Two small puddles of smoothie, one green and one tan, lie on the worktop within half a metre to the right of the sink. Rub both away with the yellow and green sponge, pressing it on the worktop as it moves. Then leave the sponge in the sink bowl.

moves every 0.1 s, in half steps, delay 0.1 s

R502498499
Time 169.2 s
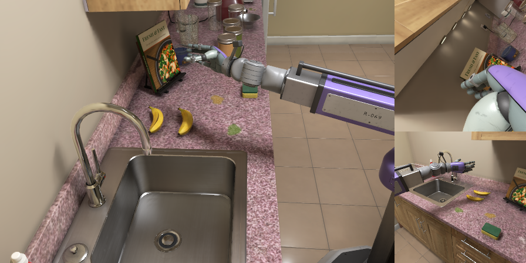C536 R489619531401491505504509600093t515490622i521603619m504605623r487605619l472601598e560628491

R503502503504500499500
R508510510509498496500
R515522522516494492500
R524532534525492488500
R529538540530490484500
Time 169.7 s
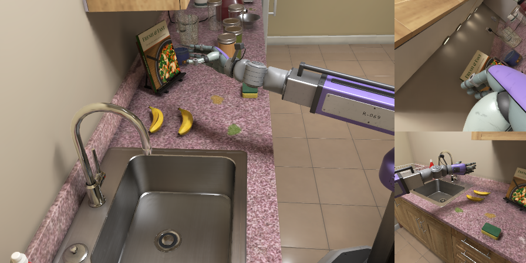C536 R492624536400496501501497600093t515490622i521603619m504605623r487605619l472601598e564633497

R532540543531488481500
R532538543531488479500m500499500
R531536541529490480500
R531536540528490478500t500501500
R531536540527488476500t500501500
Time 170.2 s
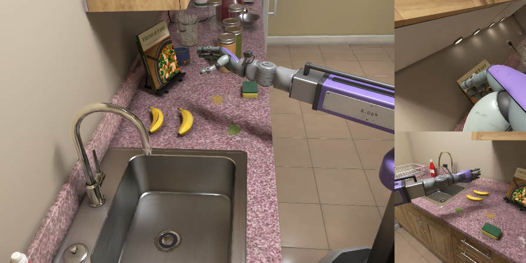C536 R499634546401514492489473596093t515490622i521603619m504604623r487605619l472602598e572638508

R531534540527488475500i500499500r500499500
R531532540527490475500
R530530538527490475500
R530532538527490475500i500501500
R531530540526490473500i500500501l500499500
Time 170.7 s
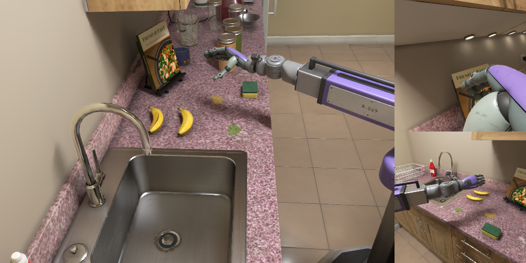C536 R508645558409541489469453583093t515491622i521603619m504604623r487604619l472602598e581641525

R530528538526490473500
R530528538526490473500
R532528537526492473500l500501500
R532528539525492471500t500501500m500499500l500498501
R532528537523490472500
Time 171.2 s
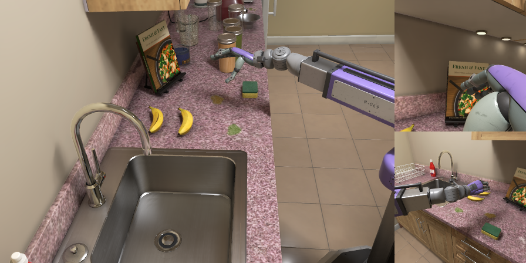C536 R517654568424565494449446567093t515491622i521602619m504604623r487604619l472601599e587639536

R532526537523490472500l500500501
R532524537523490472500r500499500
R534524538523490472500
R534524538523490472500
R536524537525490471500
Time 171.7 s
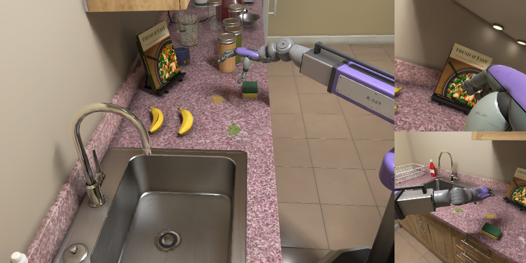C536 R526662579443582504430449550093t515492622i521602619m504603623r488603620l472600599e591637546

R536524537523490472500
R535522536523490470500
R534522536523490470500
R534522536521490470500
R535520534521488470500
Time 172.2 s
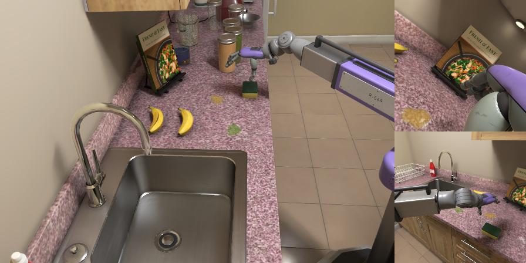C536 R537669590466592518413462533093t515492622i521602619m504603623r488603620l472600599e593635555

R534518532523488470500t500501500i500499500m500499500
R531520531523488470500
R529522530520488469500
R525522527520488469500i500502500
R520522518520490473500t500501500r500499500l500499500
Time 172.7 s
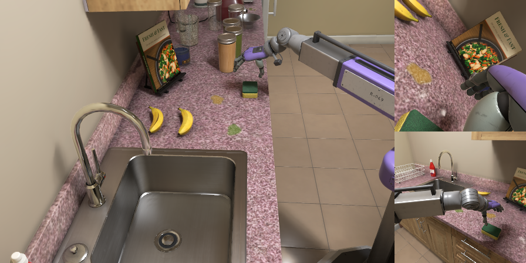C536 R545675599488594532403481518093t515493622i521601620m504603623r488603620l472600599e593633560

R510520509515492479500t500501500i500499500
R503514503510494487500t500499500
R501506497506498493500t500499500l501498501
R500500496
hold
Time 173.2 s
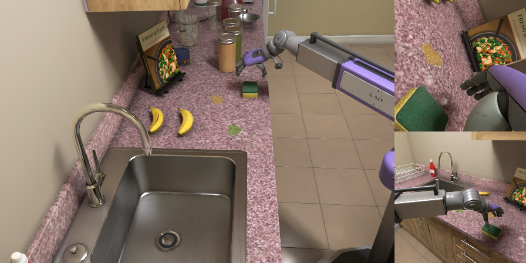C536 R548679601498591541401493511093t515493622i521601619m504603623r488602620l472598600e590635560

hold
R499498498
hold
R499496496
hold
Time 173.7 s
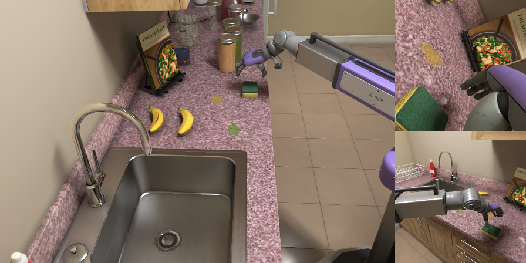C536 R548678601498591541401493511093t515493622i521601619m504603623r488602620l473597600e590635560

hold
hold
hold
hold
R499506498t500502500i500499501m500498500r500499500
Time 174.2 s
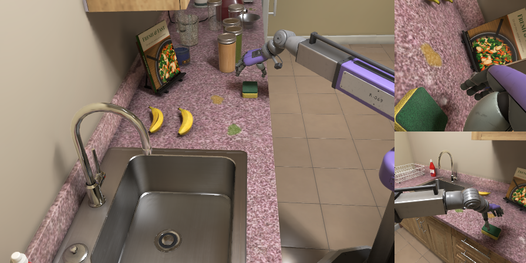C536 R548678601498591541401493511093t515493622i521601619m504603623r488602620l473597600e590635560

R500516500i500498501m500497500r500498500l500499501
R499530503t500501500i500499501m500499500r500499500l500500501
R497540503t500501500i500502499m500499500r500499500l499503498
R497538503t500501500i500499500m500499500l499501499
R498534501t500505500m500498500r500497500l500499501
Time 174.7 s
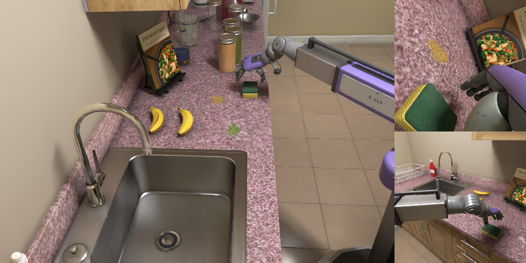C536 R547687603498591541401493511090t515495622i521600620m504600623r488600620l472599600e589642561

R500530500t500515502i500493502m500495501
R499528498t500502500i500501500m500497500l500501499
R499524498t500499499i500501500m500498500r500499500l499500500
R499516498i500501500m500501500r500499500l500498501
R499508498t500504500i500496501m500499500
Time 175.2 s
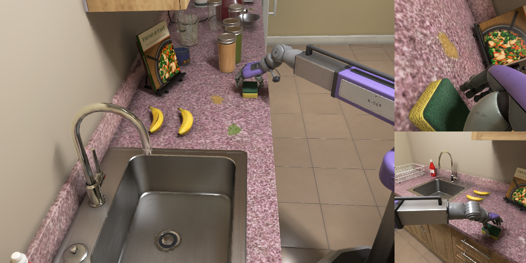C536 R547694603498591541401493511082t515500622i521598621m504597623r488597620l471597601e589648561

Rt500499500i500499500m500499500l500501499
Ri500499500m500499500l500499500
Rt500500499m500499500r500499500l500499500
Rt500505500i500496501m500496500r500496500l500497502
Rt500509500i500493502m500492500r500492500
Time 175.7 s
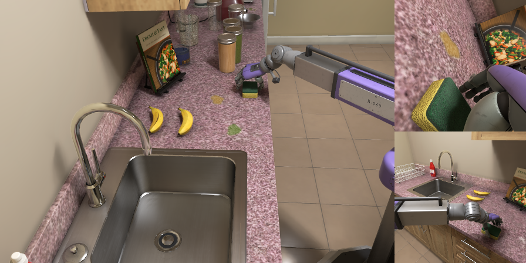C536 R547694603498591541401493511078t515502622i521595621m504595623r488595620l472595602e589648561

Rt500510501i500491502m500490500r500490500l500497502
Rt500509500i500490501m500490500r500490500l501495502
Ri500494500m500496500r500496500l501493503
Rt500502500m500496500r500496500
Rt500499500i500497500l500496501
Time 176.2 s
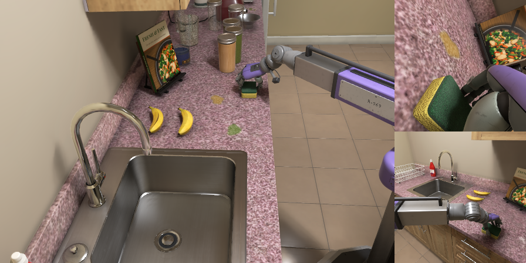C536 R547694603498591541401493511059t515511622i521585623m504584623r488584620l473587605e589648561

Rt500501500l500496501
Rt500504499
Rt501513498i500492500m500495499r500497500l500496501
Rt501525495i500485499m500492498r500494500l500494501
R501496497t502526495i500483499m500491499l500494501
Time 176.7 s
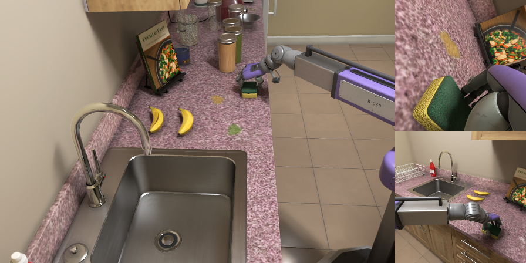C536 R547694603498591541401493511047t515517621i521579623m504580623r488579620l472581606e589648561

R501490497t501516497i500488499r500495500l500495501
R499482496t500507499i500493499m500496500r500495500l500496501
R491472495t500502500i500495500r500495500l500496501
R484466493m500496500r500494500l500495500
R482472492t500503500l500496500
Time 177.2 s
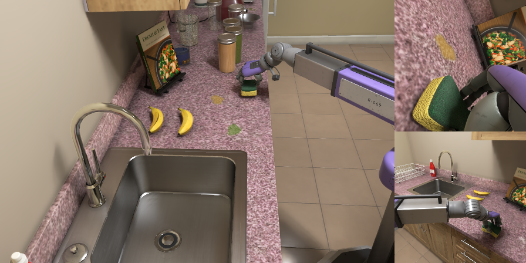C536 R546690602498591541401493511040t515520621i521575623m504576623r488573620l472574608e589645561

R486484492t500503500r500495499l500497500
R492492497l500498500
Rt500504499i500496499l500498500
Rt500504499r500499500
hold
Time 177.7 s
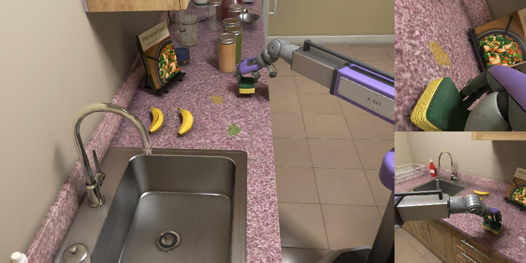C536 R543687602498591541401493511044t515515622i521575623m504575623r488568619l472569608e586642561

hold
R495498493t500505500i500497500
R485498489500496500500
R466500479500492500500
R446502465500488500500
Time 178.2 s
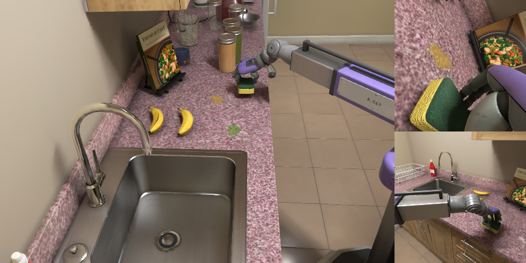C536 R540688600497591541401493509046t515514623i522575623m504575623r488567619l472569608e583642560

R429506457500484500500
R422510453500480500500
R427516456500484500500
R438524462
R446526467
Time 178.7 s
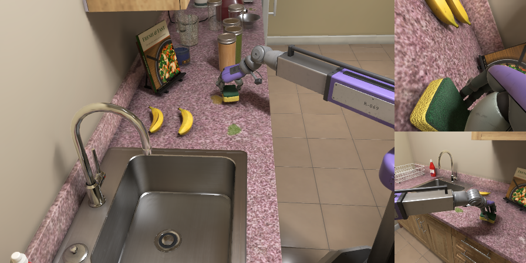C536 R521692589493591540400494496046t515514623i522575623m504575623r488567619l472569608e569646554

R448526471
R445518481
R441508493
R445504513
R459502538
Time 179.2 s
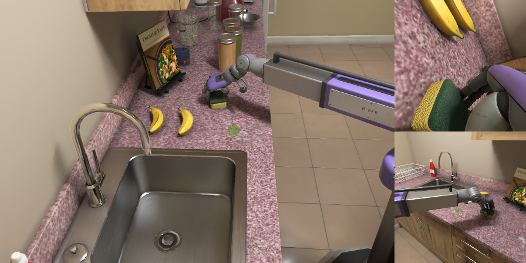C536 R506695586493591540400494496046t514513623i521574623m504574623r488567619l472569608e555649553

R487502550
R519502553
R542502537
R558502516
R558502490
